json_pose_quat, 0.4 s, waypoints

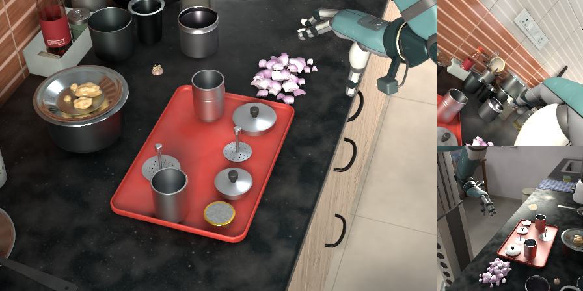R 309 -139 183, 41 -23 -88, 72 -51 47, 96, tips 15 -12 123, 21 106 124, 4 106 125. Camera 208 792 894, 21 -69 -69, -96 -27 -3
{"arm": {"position": [0.309, -0.139, 0.183], "rotation": [0.201, 0.858, 0.453, 0.132], "gripper": 0.096, "thumb": [0.015, -0.012, 0.123], "index": [0.021, 0.106, 0.124], "middle": [0.004, 0.106, 0.125]}}

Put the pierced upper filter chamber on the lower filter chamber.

{"arm": {"position": [0.326, -0.141, 0.178], "rotation": [0.186, 0.856, 0.467, 0.122], "gripper": 0.086, "thumb": [0.015, -0.003, 0.125], "index": [0.021, 0.098, 0.126], "middle": [0.004, 0.101, 0.125]}}
